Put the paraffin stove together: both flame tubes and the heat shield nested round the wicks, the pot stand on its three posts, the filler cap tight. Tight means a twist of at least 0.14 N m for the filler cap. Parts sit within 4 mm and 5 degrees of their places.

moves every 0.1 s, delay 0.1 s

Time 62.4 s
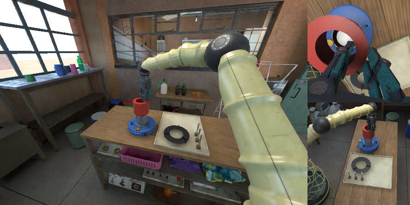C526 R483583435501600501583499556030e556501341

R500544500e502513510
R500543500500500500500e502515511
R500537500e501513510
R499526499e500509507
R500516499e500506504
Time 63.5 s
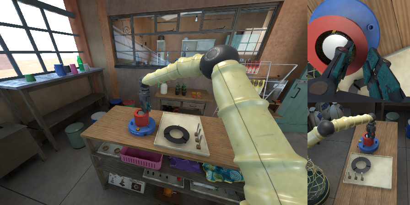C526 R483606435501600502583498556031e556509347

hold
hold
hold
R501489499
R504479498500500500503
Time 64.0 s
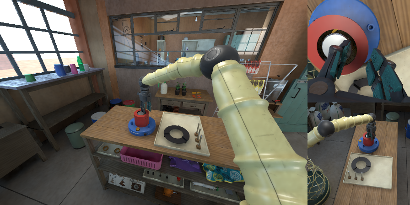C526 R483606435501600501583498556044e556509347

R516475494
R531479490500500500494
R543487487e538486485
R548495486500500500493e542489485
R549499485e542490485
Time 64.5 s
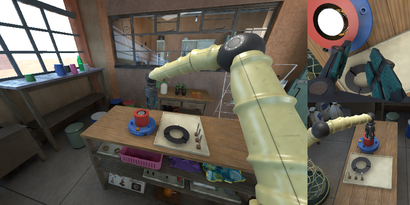C526 R498596430501600502583498556038e567501340

R548500484e541491484
R549499484e540493482
R550500484499500499496e539495481
R549500485
R548500485
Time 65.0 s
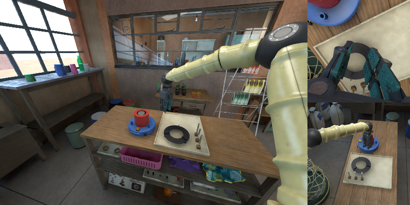C526 R527596421501600502583498556033e593496328

R549501484
R549503484499500500497e539502480
R548506485e540506481
R548509486e537507481
R547512485499500500500
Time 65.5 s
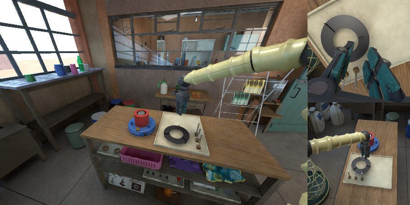C526 R551598413500600502583499556030e610497319

R546514485
R543515486
R538515488499500500500e527511486
R528512490e521511490
R519507494e513507493
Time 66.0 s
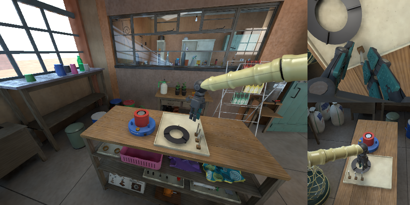C526 R574606406499600501583500556030e628502309

R508502497
R501500499
hold
hold
R503507501
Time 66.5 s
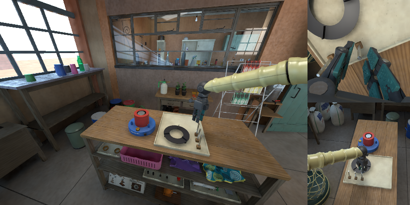C526 R578607405500600500583500556030e631504307

R504515503
R503518503
R501516501
R499511499
R499505499
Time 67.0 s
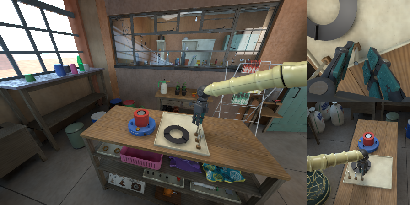C526 R579615406500600500583500556030e631506309

hold
hold
R499500500500500500470
hold
hold
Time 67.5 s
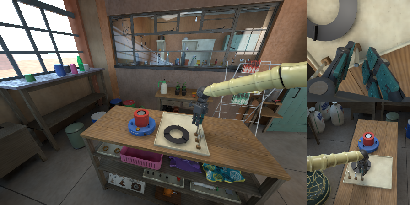C526 R579615406500600500583500556009e631506310

hold
R500498499
R500490499e503499496
R500481500e503497494
R499479500e501495494
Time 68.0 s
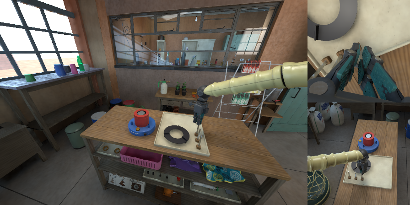C526 R579612406500600500583500556009e632506308

R499482499
R499490500
hold
hold
hold
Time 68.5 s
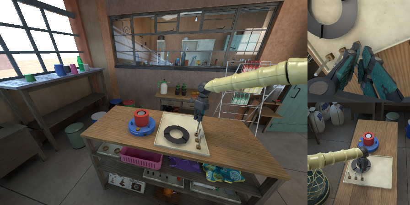C526 R579607406500600500583500556009e631504307

R499487500
R496475500
R485466502e491489497
R471466503e482487503
R459474506e473485511
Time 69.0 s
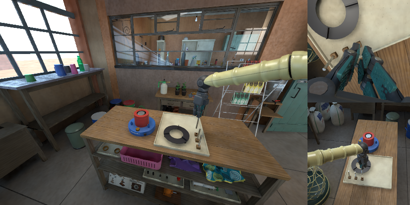C526 R573595407500600500583500556009e627500306

R451483508e468486516
R447487508e466489519
R447489508e465490518
R447488508e465491517
R447488508e464493517
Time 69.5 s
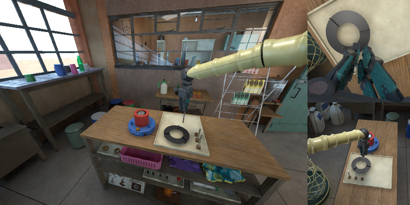C526 R548588411500600500583500556009e613494313

R447488508e463493516
R447488507e463494515
R447488508e462495515
R447488508e462497514
R448488508e461498513
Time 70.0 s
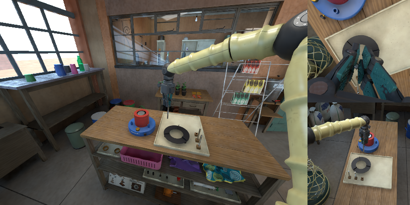C526 R517581416500600500583500556009e588490324

R448488508e461500513
R447488508e460501513
R447488508e459502512
R447489507e459504511
R448489507e458506510
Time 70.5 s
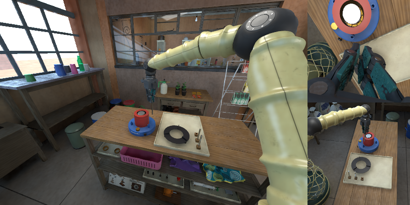C526 R491575420500600500583500556009e570491330

R448488508e457507510
R447489508e456509509
R447493508e456512509
R449500507501500500500e457515510
R457517506
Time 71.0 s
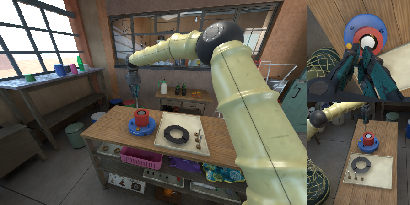C526 R463570424500600500583500556009e546495336

R468535505
R483545503
R494545501
R500535499
R501523499e503508506
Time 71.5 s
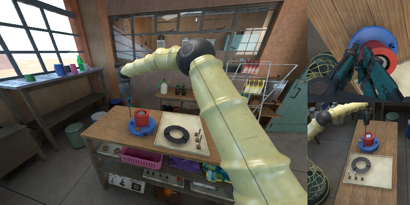C526 R451591426500600500583500556009e533505342

R501511500
hold
hold
R500499499
R500501499
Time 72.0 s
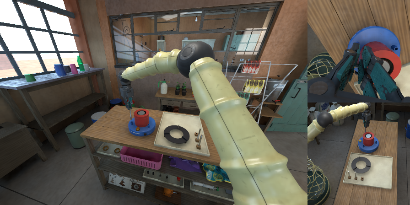C526 R451594426500600500583500556009e534506344

R500508499
R501515499
R501518500
R500516500
R499514499
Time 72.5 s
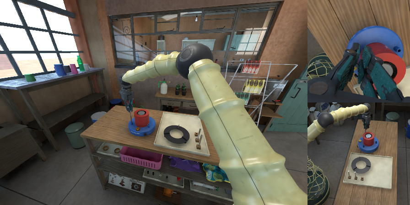C526 R451600426500600500583500556009e533508344

R499512499
R500507500
R500502500
hold
hold
R500500499500500500515
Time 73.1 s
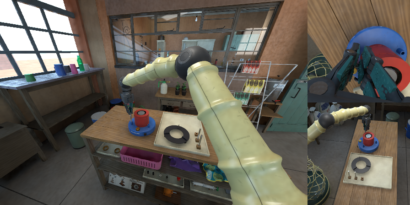C526 R451605426500600500583500556009e533510345

hold
hold
hold
hold
hold
